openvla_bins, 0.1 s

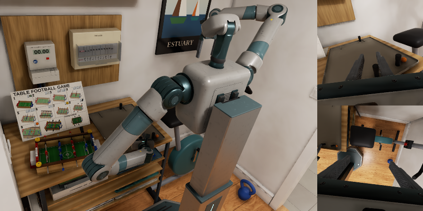R 312 -340 1597, -14 84 53, 81 -21 54, 128. L -123 176 1521, -21 -36 91, 97 2 24, 39. Base. Camera 1903, 14 -83 -53

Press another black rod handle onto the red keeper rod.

128 128 128 128 128 128 255 128 128 128 128 128 128 79 128 128 128
